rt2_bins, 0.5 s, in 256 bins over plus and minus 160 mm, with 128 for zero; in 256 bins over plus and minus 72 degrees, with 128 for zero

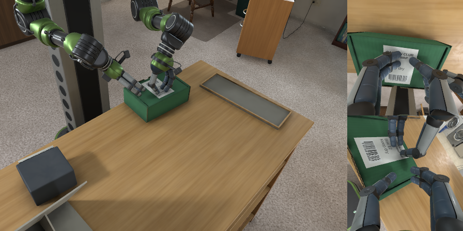R 431 -90 103, 66 44 -61, 75 -45 49, 30, tips 0 -28 148, 12 19 146, -12 19 146. L 473 -16 94, 3 0 -100, -7 -100 0, 16, tips 0 17 145, 12 -17 146, -12 -16 146. Base. Camera 1033 -637 746, -45 58 -68, 73 68 9

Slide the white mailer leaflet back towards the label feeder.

0 149 96 156 137 147 99 207 128 143 125 128 128 128 128 128 128 142 195 162 122 113 129 214 128 129 128 128 128 128 128 127 128 128 128 128
